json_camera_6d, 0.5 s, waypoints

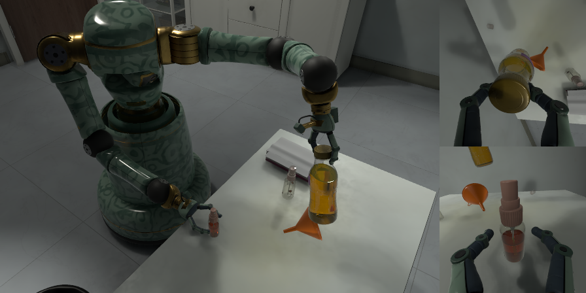R -19 196 838, 85 43 -30, -52 55 -66, 45, tips 0 -29 96, 0 28 97. L 216 23 674, 17 93 32, -41 -23 88, 27, tips 0 19 95, 0 -19 96. Camera 730, 0 -77 -64
{"right": {"position": [-0.019, 0.196, 0.838], "rotation": [0.119, -0.716, -0.688, -0.517, 0.547, -0.659], "gripper": 0.045, "thumb": [0.000, -0.029, 0.096], "index": [0.000, 0.028, 0.097]}, "left": {"position": [0.216, 0.023, 0.674], "rotation": [-0.898, 0.279, -0.340, -0.407, -0.233, 0.883], "gripper": 0.027, "thumb": [0.000, 0.019, 0.095], "index": [0.000, -0.019, 0.096]}}

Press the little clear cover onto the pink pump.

{"right": {"position": [-0.019, 0.196, 0.838], "rotation": [0.119, -0.716, -0.688, -0.516, 0.547, -0.659], "gripper": 0.046, "thumb": [0.000, -0.029, 0.096], "index": [0.000, 0.028, 0.097]}, "left": {"position": [0.167, 0.150, 0.650], "rotation": [-0.901, 0.275, -0.336, -0.269, 0.255, 0.929], "gripper": 0.013, "thumb": [0.000, -0.010, 0.079], "index": [0.000, 0.020, 0.068]}}
